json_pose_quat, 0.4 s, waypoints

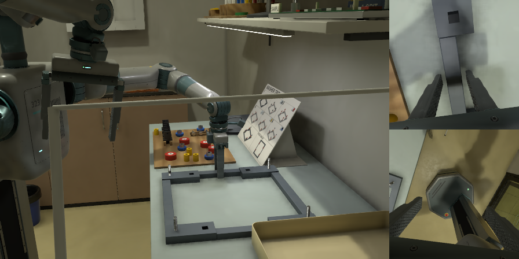R 334 -224 356, -21 0 -98, -85 -50 18, 128. L 577 373 17, 0 0 -100, 26 -96 0, 48. Base. Camera 710 -953 594, -16 94 -29, 99 16 -3
{"right": {"position": [0.334, -0.224, 0.356], "rotation": [0.052, 0.862, -0.496, -0.089], "gripper": 0.128}, "left": {"position": [0.577, 0.373, 0.017], "rotation": [0.000, -0.991, -0.133, 0.001], "gripper": 0.048}, "base": [0.000, 0.000, 0.000]}

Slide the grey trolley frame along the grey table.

{"left": {"position": [0.577, 0.374, 0.017], "gripper": 0.000}}
